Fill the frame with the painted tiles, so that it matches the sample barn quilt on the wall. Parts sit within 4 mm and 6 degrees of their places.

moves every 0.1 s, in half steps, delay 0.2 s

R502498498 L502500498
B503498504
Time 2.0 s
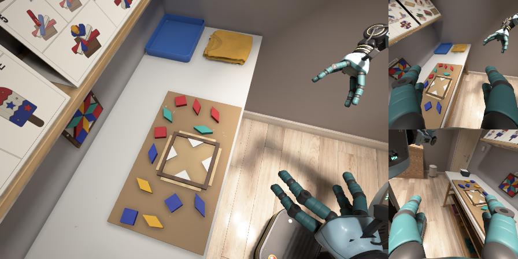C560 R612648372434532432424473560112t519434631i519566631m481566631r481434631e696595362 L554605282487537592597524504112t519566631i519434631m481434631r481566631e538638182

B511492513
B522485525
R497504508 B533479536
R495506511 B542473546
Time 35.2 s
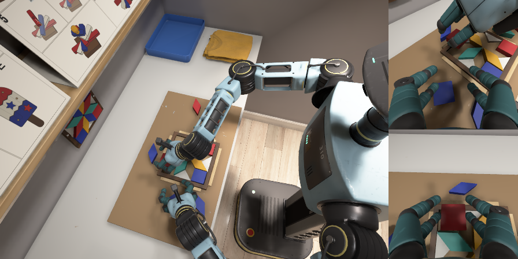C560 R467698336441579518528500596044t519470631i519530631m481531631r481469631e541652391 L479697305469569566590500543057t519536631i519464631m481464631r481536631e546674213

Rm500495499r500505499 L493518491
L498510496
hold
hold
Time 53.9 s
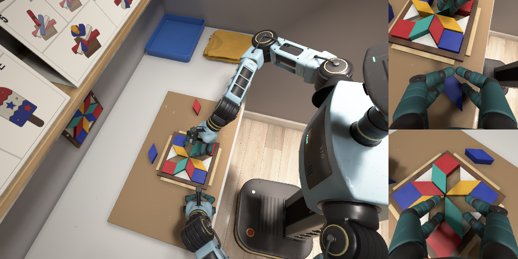C560 R495705349447580472454500589042t519471631i519529631m481528631r481472631e566651428 L500707300503581559600500495002t519512627i519494625m481477631r481523630e547670209

R502468500 L502446516500488500500r500498500
R503456510500496502500 L503456530500476500500m500502499
R503460525498490502500 L503466547502464500500m500503499
R504472549498480504500 L503474561500452502500r500497499
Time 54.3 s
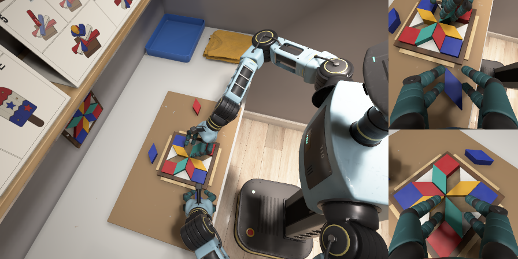C560 R495703349447580472454500589042t519471631i519529631m481529631r481471631e566650429 L500700301502581558600500498029t519522631i519478631m481476632r481524632e546668209

R505480575498468504500 L504480571500442502500
R504482601495458505500 L503486579500436500500
R504484619493450507500 L502488583502432500500m500503499r500497499
R505488631493446507500 L502492583502432500500
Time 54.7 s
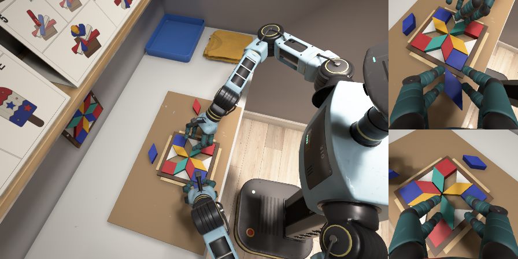C560 R495698356449579467446500584042t519471631i519529631m481529631r481471631e572646433 L500696309487582557598500521029t519523631i519478631m481476631r481524631e542671214

R504492637491444509500 L505496581502430502500m500504499r500496499
R504498635491444509500 L505498581502430502500e470548621
R503504629491444507500 L505502581502430502500e471538630
R505508613491448507500 L503504579500432500500e465516627
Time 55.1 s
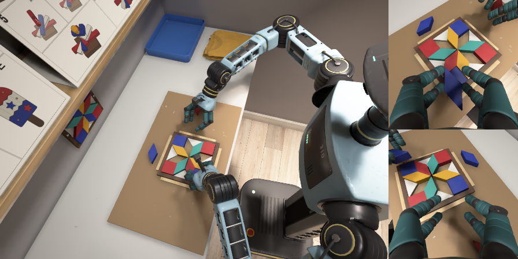C560 R496696376458577451424501565042t519471631i519529631m481529631r481471631e586644440 L499694323467581548583500556029t519523631i519477631m481476631r481524631e536678228

R503514595491456505500 L505508575500436500500e460492618
R504518571493466505500 L504510567500442502500m500505499r500495499e460476602
R505522547496476504500 L506512555500450502500e466470585
R503518525 L506512539502462502500e477474564
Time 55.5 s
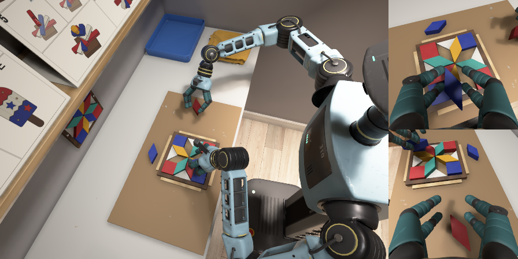C560 R497698396472572437409500541042t519471631i519529631m481529631r481471631e587645440 L499695336452581532556500583029t519523631i519477631m481476631r481524631e531682248

R503512510 L505514525502474500500e485480543
L503512512e491488523
L501508506500494500500e495492511
Lm500505499r500494499
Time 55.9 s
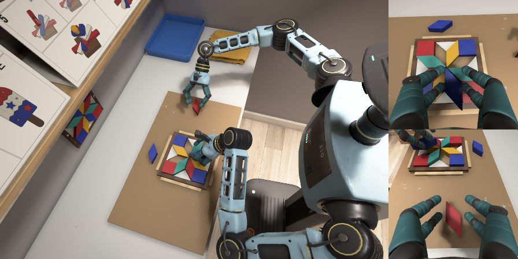C560 R497701402478570432405500531042t519471631i519529631m481529631r481471631e585647439 L499698343444581520534500594029t519523631i519477631m481476631r481524631e526678260

Lm500506499
hold
hold
hold
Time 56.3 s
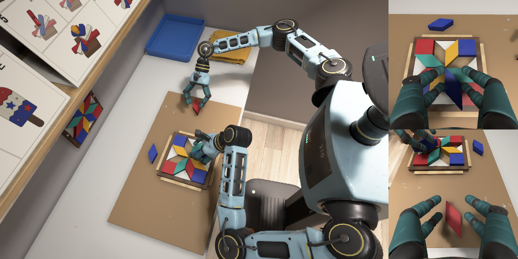C560 R497701403478571433405500531042t519471631i519529631m481529631r481471631e585647439 L499699344444581518531500595029t519523631i519477631m481476631r481523631e525677261

hold
R502496496 L501498494
hold
Lm500507499r500493498
R500498496
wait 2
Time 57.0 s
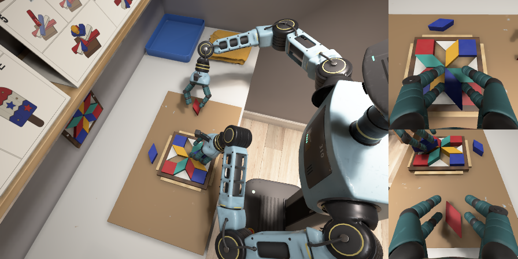C560 R497701402478571433405500531042t519471631i519529631m481529631r481471631e585647439 L499699344444581518531500595029t519523631i519477631m481477631r481524631e525677261

hold
R502514496500498500500 L502502498500498500500m500507498
R504528496 L504506498e494492499
R504532496 L504510498e492488497
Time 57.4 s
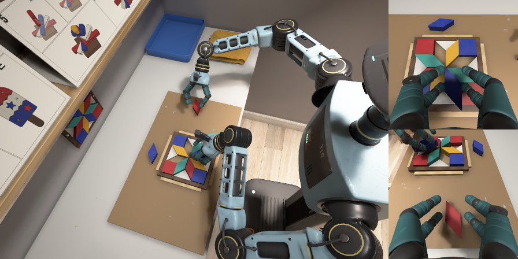C560 R497701402478571433405500531042t519471631i519529631m481529631r481471631e585647439 L499699344444581518531500595029t519523631i519477631m481476632r481523631e525677261

R502526498t500505500i500495500m500495500r500505500e495518495 L502510498e489486495
Re496516496 Lm500508497e489486495
R502506498t500505500i500495500m500495500r500505500 L502504498502500500500
Rt500502499i500496499m500496499r500504499 Lr500493498e492488497
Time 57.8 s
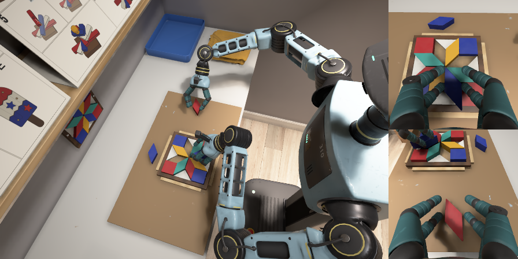C560 R497706402479570432405500530038t519473631i519527631m481528631r481472631e584649438 L499700344444581517530501595029t519523631i519477631m481477632r481523631e524675261

Rt500509497i500487496m500487496r500513496
Rt500504499i500494499m500494499r500506499 Lr500492498
Rt500508498i500487496m500486496r500514496 Lm500507498
Rt500496502i500505502m500499501r500500501 L498498496
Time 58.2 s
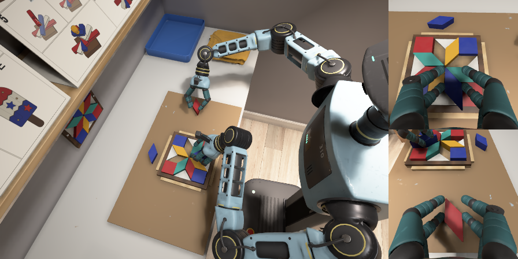C560 R497706402479570432405500530023t519480630i519519630m481523631r481477630e584650438 L499701344444581518530500595029t519523631i519477631m481477631r481524631e523673260

Rr500501501 L497498494500500502500e493486495
L499502494505500513500e487478488
Ri500505501 L503504494507500523500m500508499r500491498e485474486
L509504495510500531500e485474486
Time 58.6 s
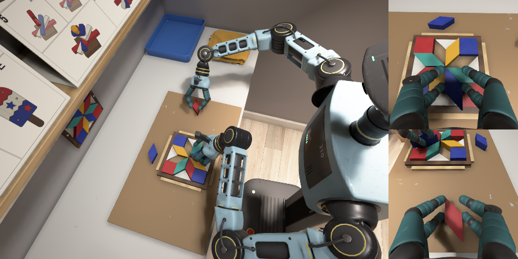C560 R497706402479570432405500530025t519478631i519520630m481524632r481476632e584650438 L499701344443580518530500595029t519523631i519477631m481477631r481524631e523673260

Rr500502499 L513502495512500534500t500507500i500493500m500501499r500498498e477454493
Rm500497499r500503499 L511500495509500525500m500500499r500499499e476452497
Lm500499499r500500499
Lt500502500m500499499r500501499
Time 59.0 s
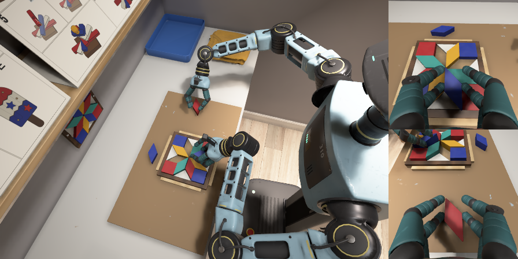C560 R497706402479571432405500530029t519477631i519523631m481524632r481476632e584650438 L500701344430568522530500595035t519526631i519475631m481476631r481524631e520668257

Rm500497499r500503499 L502496498m500498499r500502499
L502478498m500498500r500503500e492480503
R500494498m500496499 L500460498500502500500m500497501r500504501e483458504
R500472498r500504499 L486464500500508500500m500497501e479442492
